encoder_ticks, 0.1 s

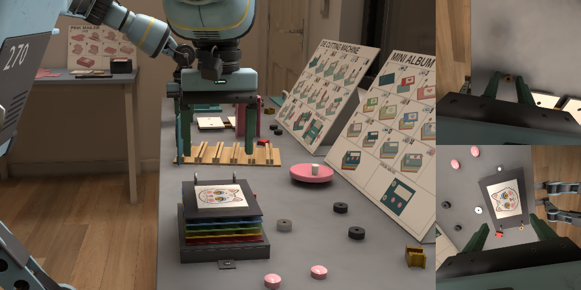R joints 121 37 -104 116 -90 78 -13, 432 -138 143, 0 0 -100, -100 -3 0, 87. L joints 107 83 -113 74 -82 60 -100, 387 657 12, 0 0 -100, 100 1 0, 34. Torso joints 418. Base. Camera 373 -842 348, 8 96 -27, 100 -8 0
3428,2466,865,3368,1022,2940,1898,87,3267,2990,767,2895,1111,2731,914,34,418,0,0,2048

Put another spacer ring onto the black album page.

3428,2466,865,3367,1022,2940,1898,87,3267,2989,767,2895,1111,2731,914,0,418,0,0,2048
